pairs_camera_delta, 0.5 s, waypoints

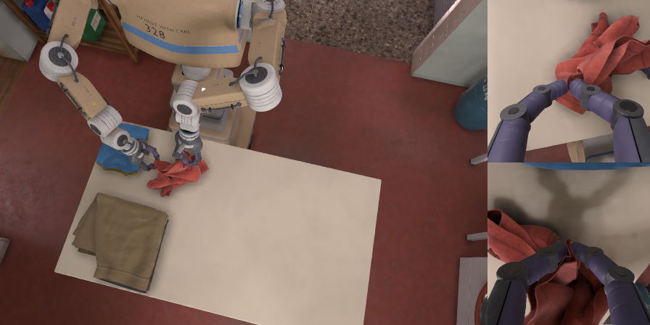R -333 -1 1248, 30 33 89, 24 -93 27, 0, tips 0 -8 148, 0 7 149. L -191 -3 1133, -15 58 80, -92 -39 11, 0, tips 0 9 146, 0 -8 147. Base. Camera 1263, 0 -27 -96

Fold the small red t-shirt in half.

R: position x=-21 y=-19 z=-55 rotation rx=+1.0 ry=-6.7 rz=+2.0 thumb thumb_x=+0 thumb_y=+34 thumb_z=-22 index index_x=+0 index_y=-47 index_z=-37 | L: position x=+5 y=+1 z=-11 thumb thumb_x=+0 thumb_y=-17 thumb_z=-8 index index_x=+0 index_y=+23 index_z=-12 | base forward=+0 left=+0 turn_left=+0.0
